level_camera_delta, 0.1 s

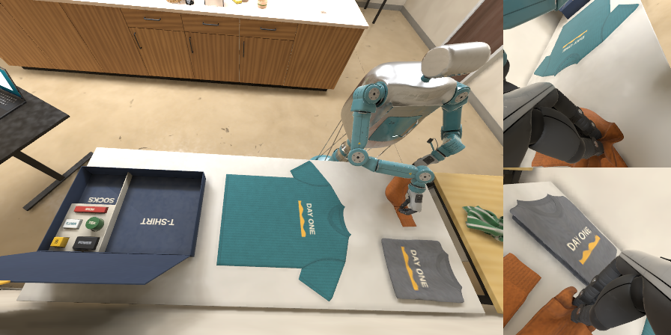R 853 934 309, 0 100 0, -3 0 -100, 0, tips 15 37 125, 21 50 126, 4 50 126. L 982 933 543, 0 100 0, 86 0 50, 0, tips 15 -36 126, 21 -51 126, 5 -50 126. Base. Camera 1049, 5 87 49, 100 -6 0

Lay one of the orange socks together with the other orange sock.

R519509498500499500500t504531487i498481491m500491495 L517509500500498500500t503469486i498520490m500510495 B500500500
